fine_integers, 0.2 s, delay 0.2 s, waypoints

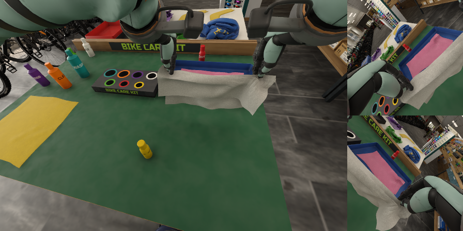R 533 -89 178, 0 0 -100, 100 0 0, 0, tips 10 44 101, 19 44 105, 3 52 103. L 533 100 178, 0 0 -100, -100 0 0, 0, tips 11 -46 99, 17 -35 101, 3 -52 105. Base. Camera 272 17 359, 58 20 -79, 21 -97 -9
53285,-8925,17816,-22156,-22191,11,0,1015,4364,10075,1868,4443,10494,273,5153,10323,53285,10012,17762,22218,-22190,-62,0,1103,-4591,9911,1696,-3527,10115,324,-5223,10548,0,0,0

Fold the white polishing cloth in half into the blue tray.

53327,-8820,17743,-22251,-22184,-3,0,1732,6739,8437,1629,2297,9244,350,4444,10025,53341,10212,17640,22218,-22171,-48,0,1699,-6578,8598,1588,-2231,9306,412,-3913,9927,-26,25,2
